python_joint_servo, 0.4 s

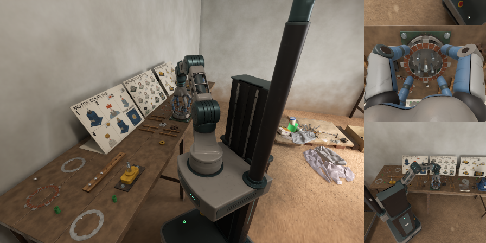R joints 120 -18 39 77 0 64 -101, -122 -600 86, 0 0 -100, 100 -2 0, 100, tips 0 -59 158, 60 0 157, 0 60 158, -59 0 158. Torso joints 567. Base. Camera 400 464 617, -39 -78 -49, -89 45 -1
arm.servo_j([2.096, -0.313, 0.682, 1.337, 0.003, 1.124, -1.767])
arm.gripper.move(0.100)
arm.move_thumb(0.000, -0.059, 0.158)
arm.move_index(0.060, 0.000, 0.157)
arm.move_middle(0.000, 0.060, 0.158)
arm.move_ring(-0.059, 0.000, 0.158)
torso.move(0.567)
base.move(0.000, 0.000, 0.000)

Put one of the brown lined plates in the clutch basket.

arm.servo_j([2.096, -0.313, 0.694, 1.352, 0.002, 1.096, -1.766])
arm.gripper.move(0.085)
arm.move_thumb(0.000, -0.044, 0.156)
arm.move_index(0.038, 0.000, 0.154)
arm.move_middle(0.000, 0.038, 0.154)
arm.move_ring(-0.037, 0.000, 0.154)
